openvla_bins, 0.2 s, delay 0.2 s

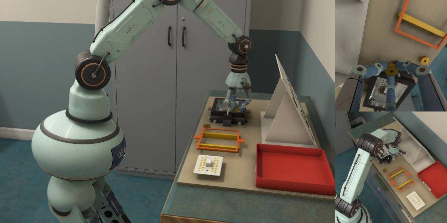R 270 -13 1587, 0 94 34, -94 -12 33, 22, tips 0 -17 146, 15 11 145, -18 9 146. Base. Camera 617, 1 -94 -33

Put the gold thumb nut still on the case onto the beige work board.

133 152 130 128 165 141 12 128 129 127 127 127 127 129 127 126 128 128 128
